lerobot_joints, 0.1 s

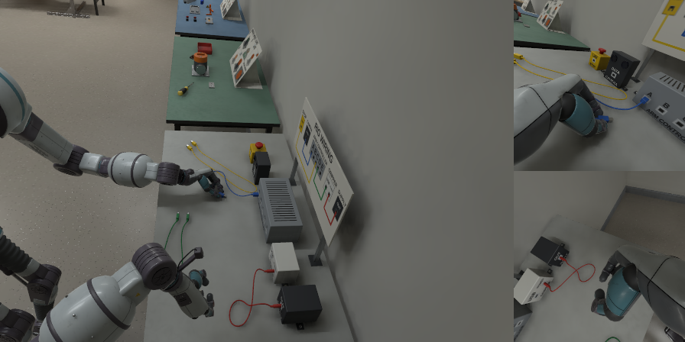R joints 69 35 -46 102 46 -86 125, 792 -98 969, 22 70 -67, 42 -69 -58, 8, tips 24 38 133, 26 79 136, 9 54 92. L joints 24 29 -4 105 -12 -63 112, 738 450 818, 72 -15 -68, -20 -98 0, 3, tips 23 -40 154, 24 -72 155, 9 -54 93. Torso joints 493. Base. Camera 858 -610 1885, 2 76 -65, 99 9 14
{"right_j1.pos": 68.7, "right_j2.pos": 35.5, "right_j3.pos": -46.1, "right_j4.pos": 102.3, "right_j5.pos": 45.6, "right_j6.pos": -85.8, "right_j7.pos": 125.0, "right_grip.pos": 7, "right_thumb_x.pos": 24.2, "right_thumb_y.pos": 37.8, "right_thumb_z.pos": 133.3, "right_index_x.pos": 26.0, "right_index_y.pos": 79.1, "right_index_z.pos": 135.7, "right_middle_x.pos": 8.9, "right_middle_y.pos": 53.9, "right_middle_z.pos": 92.5, "left_j1.pos": 23.8, "left_j2.pos": 28.5, "left_j3.pos": -4.3, "left_j4.pos": 104.9, "left_j5.pos": -12.4, "left_j6.pos": -63.3, "left_j7.pos": 111.9, "left_grip.pos": 2, "left_thumb_x.pos": 23.3, "left_thumb_y.pos": -40.3, "left_thumb_z.pos": 153.9, "left_index_x.pos": 24.0, "left_index_y.pos": -72.4, "left_index_z.pos": 155.3, "left_middle_x.pos": 8.6, "left_middle_y.pos": -54.0, "left_middle_z.pos": 93.1, "t1.pos": 492.7, "forward.pos": 0.0, "left.pos": 0.0, "turn_left.pos": 0.0}

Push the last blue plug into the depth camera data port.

{"right_j1.pos": 68.7, "right_j2.pos": 35.4, "right_j3.pos": -46.1, "right_j4.pos": 102.3, "right_j5.pos": 45.6, "right_j6.pos": -85.9, "right_j7.pos": 125.0, "right_grip.pos": 7, "right_thumb_x.pos": 24.3, "right_thumb_y.pos": 37.5, "right_thumb_z.pos": 133.3, "right_index_x.pos": 26.6, "right_index_y.pos": 79.4, "right_index_z.pos": 135.8, "right_middle_x.pos": 8.9, "right_middle_y.pos": 53.9, "right_middle_z.pos": 92.6, "left_j1.pos": 23.9, "left_j2.pos": 28.6, "left_j3.pos": -4.2, "left_j4.pos": 105.0, "left_j5.pos": -12.3, "left_j6.pos": -63.6, "left_j7.pos": 111.7, "left_grip.pos": 0, "left_thumb_x.pos": 23.8, "left_thumb_y.pos": -58.5, "left_thumb_z.pos": 147.3, "left_index_x.pos": 27.5, "left_index_y.pos": -54.7, "left_index_z.pos": 148.8, "left_middle_x.pos": 8.6, "left_middle_y.pos": -53.0, "left_middle_z.pos": 89.2, "t1.pos": 492.6, "forward.pos": -0.1, "left.pos": 0.0, "turn_left.pos": 0.0}
